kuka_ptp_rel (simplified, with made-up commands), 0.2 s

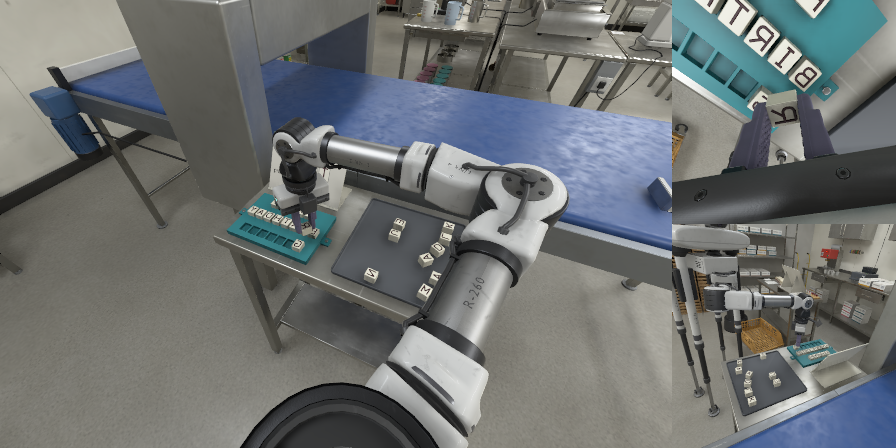R joints 43 101 -91 107 -80 86 33, 717 91 73, 1 0 -100, 50 -87 0, 25. Torso joints 607. Base. Head 2 46. Camera 251 2 559, 70 2 -72, 3 -100 0

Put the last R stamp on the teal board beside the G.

PTP_REL {A1 -2.57, A2 -0.89, A3 0.48, A4 0.08, A5 -0.60, A6 0.61, A7 -15.28}
GRIP(0.0)
